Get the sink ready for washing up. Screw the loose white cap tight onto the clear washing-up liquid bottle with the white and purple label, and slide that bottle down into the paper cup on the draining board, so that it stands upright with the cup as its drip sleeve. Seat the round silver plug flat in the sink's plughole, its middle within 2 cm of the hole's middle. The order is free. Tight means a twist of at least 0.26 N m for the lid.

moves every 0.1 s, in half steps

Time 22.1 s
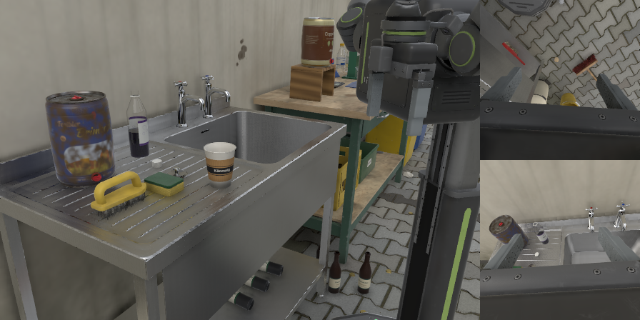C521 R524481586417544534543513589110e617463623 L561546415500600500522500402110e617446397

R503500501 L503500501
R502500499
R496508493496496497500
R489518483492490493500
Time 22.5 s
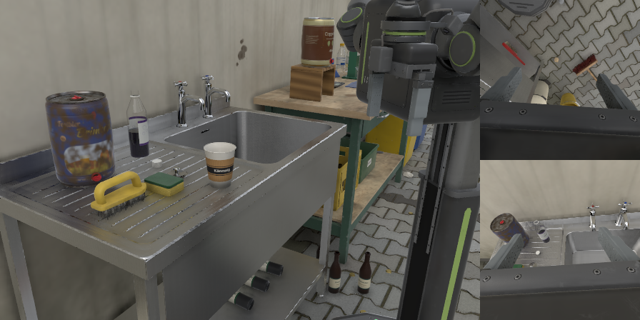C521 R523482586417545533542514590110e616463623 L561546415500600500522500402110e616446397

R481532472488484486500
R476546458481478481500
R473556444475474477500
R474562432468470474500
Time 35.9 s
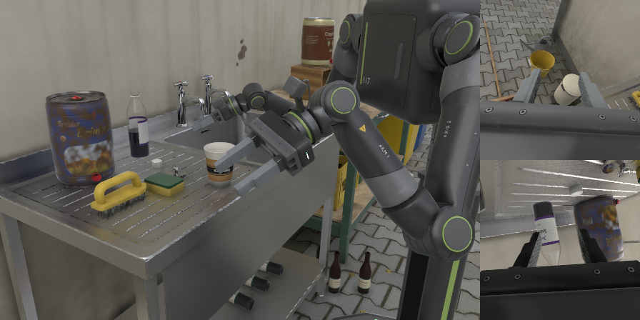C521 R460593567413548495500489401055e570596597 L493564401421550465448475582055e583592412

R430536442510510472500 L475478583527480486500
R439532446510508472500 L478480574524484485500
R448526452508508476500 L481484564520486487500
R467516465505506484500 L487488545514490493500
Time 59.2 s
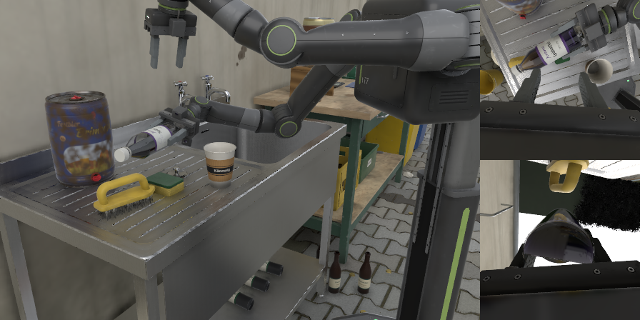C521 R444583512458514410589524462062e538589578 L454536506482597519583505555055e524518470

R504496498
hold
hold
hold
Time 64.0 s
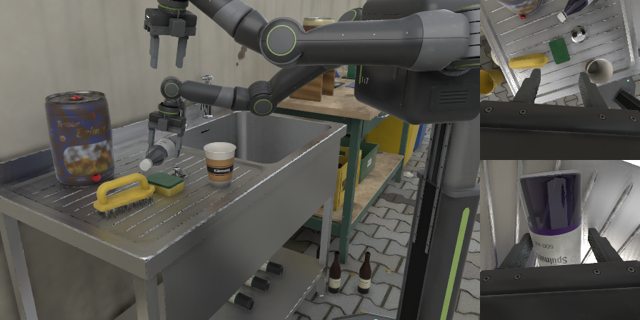C521 R436615569483599498597516480081e519571579 L454536506482597519583505555055e524518470

R499496485535506498500
R499496485536506500500
R500498487536506500500
R500498487534506501500
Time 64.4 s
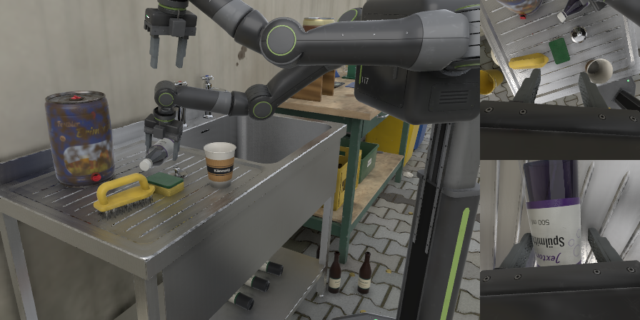C521 R436615566485596525596520480081e516570567 L454536506482597519583505555055e524518470

R502496486530506501500
R502496490522506500500
R502496495515504499500
R503496496507500501500
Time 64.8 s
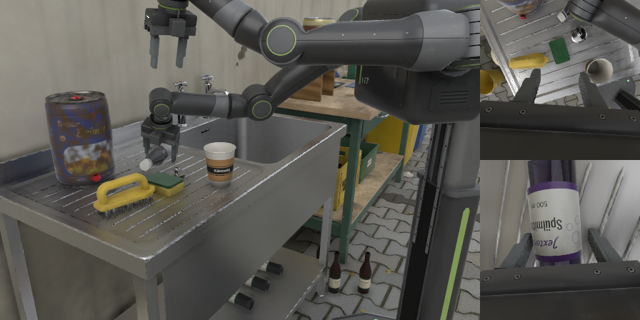C521 R435615564486590541595524480081e515569558 L454536506482597519583505555055e524518470

R504496498503500501500
hold
hold
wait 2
R506498499500500500476
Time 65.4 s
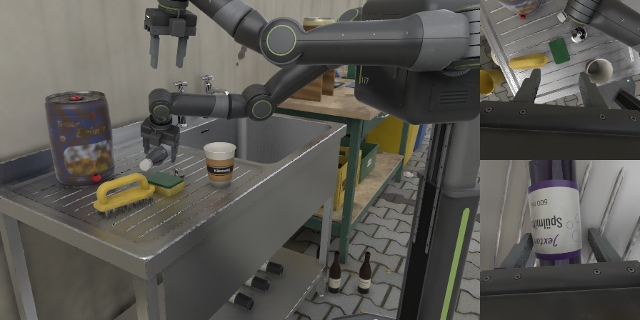C521 R435615564486589543595524480081e515568558 L454536506482597519583505555055e524518470

hold
hold
hold
hold
hold
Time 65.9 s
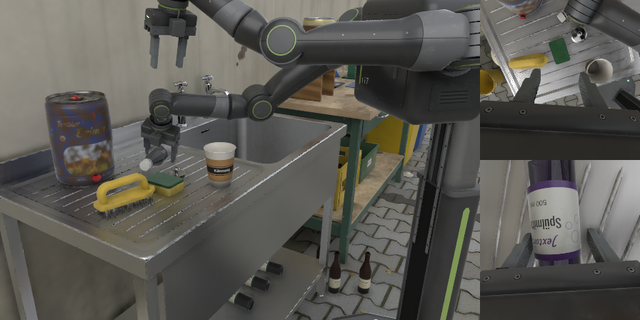C521 R435615564486589543595524480070e515569558 L454536506482597519583505555055e524518470

hold
hold
R504492498
R504486498500500500492
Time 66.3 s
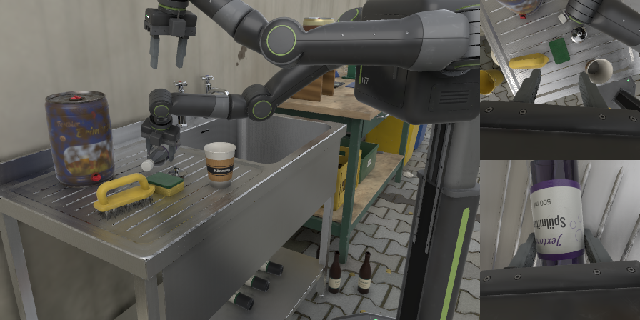C521 R435615564487589543595524480064e515569558 L454536506482597519583505555055e524518470

R503470496499500503500
R502450495497500504500
R503436487493502508500
R502428479487502514500
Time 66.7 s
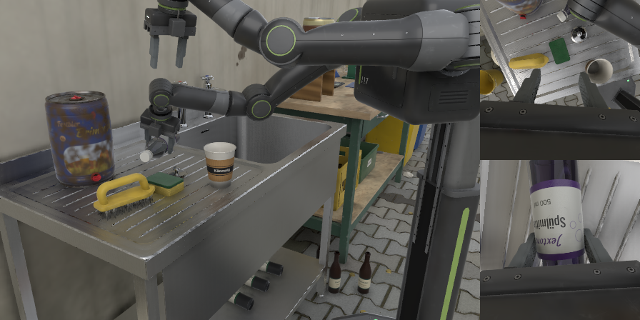C521 R435606563484590540594526479064e515569559 L454536506482597519583505555055e524518470

R501432470481502516500
R501438466476502519500
R503448462473502521500
R505456461471502522500
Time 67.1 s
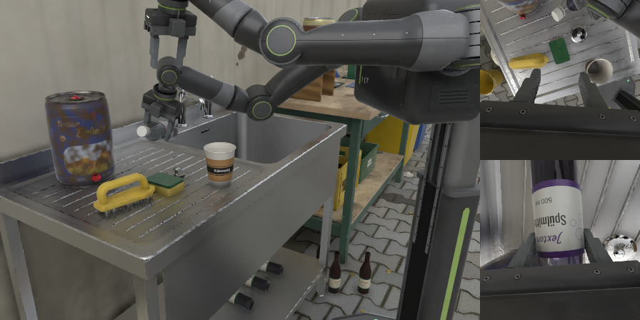C521 R435593556471593524589535472064e516570563 L454536506482597519583505555055e524518470

R506464463471502522500
R506468463471502522500
R507468465471502522500
R509468464472500524500
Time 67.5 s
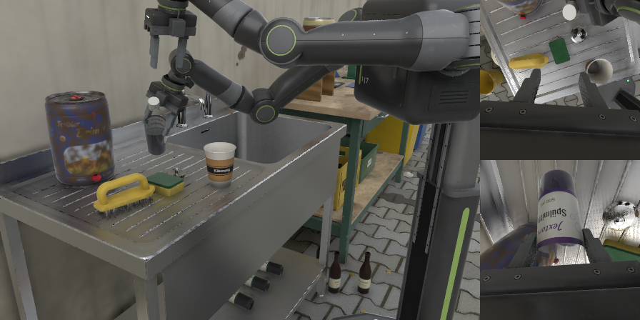C521 R435587549459591505584540463063e519574568 L454536506482597519583505555055e524518470

R511472465471500522500
R511472465471500522500
R511472465471500522500
R511474465471500522500
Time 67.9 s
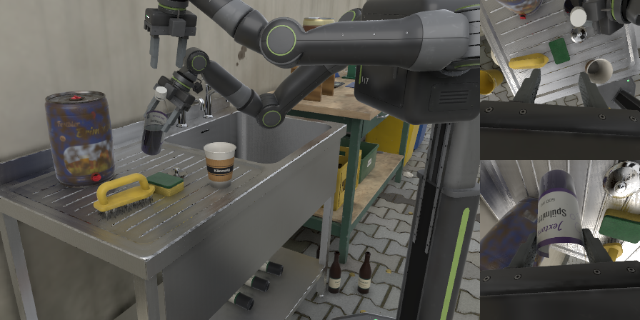C521 R437581540442580483576544452063e525579572 L454536506482597519583505555055e524518470

R513474464470500520500
R514472461470500520500
R516474456470500520500
R517476451469500518500
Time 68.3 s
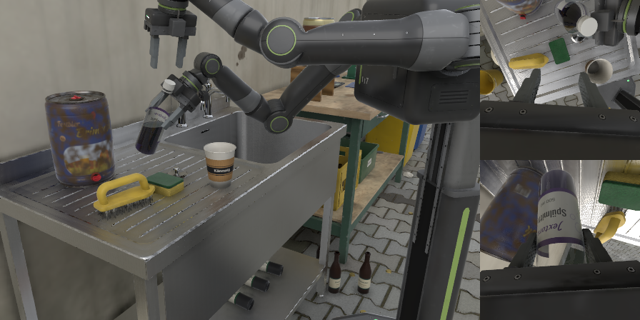C521 R440576532432564466569542441063e531585574 L454536506482597519583505555055e524518470

R517478446468500516500
R519482436467498515500
R520486434468498512500
R519488436471500508500
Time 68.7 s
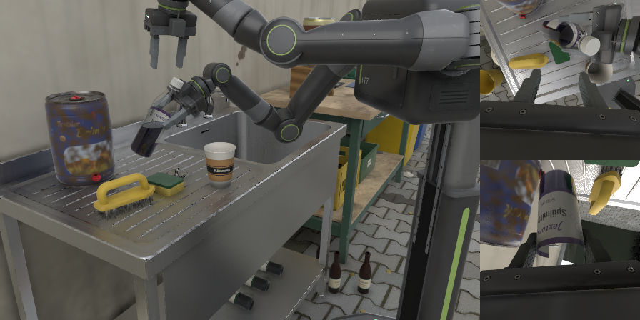C521 R443573519426547451566533432063e539591568 L454536506482597519583505555055e524518470

R516488447477500507500
R512492462485498506500
R507494478490498503500
R504496491496500502500
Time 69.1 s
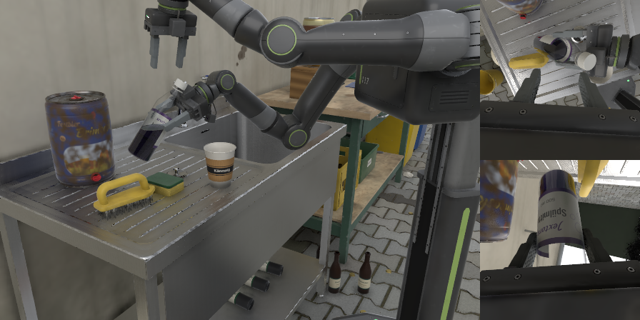C521 R445572510425538445565526429063e542593562 L454536506482597519583505555055e524518470

R504496498
hold
hold
R503494496496496505507
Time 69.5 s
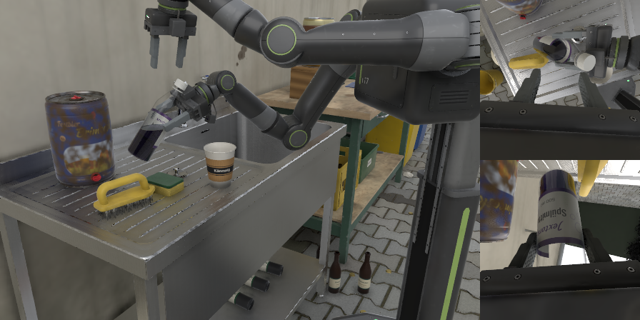C521 R445572510425537446565526429063e543593562 L454536506482597519583505555055e524518470

R503494496492492511500
R504496498488490515500
R504496500482488518500
R504494498484490517500
